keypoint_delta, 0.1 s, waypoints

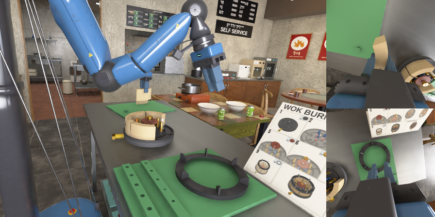R 169 81 580, 40 91 -4, 41 -22 -89, 22. L -107 223 1205, 0 100 0, 65 0 -76, 31. Base. Camera 1226, 2 27 96, 100 -7 0

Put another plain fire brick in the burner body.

R500500500499500499499500499 L530489410481499523522499477 B500500500
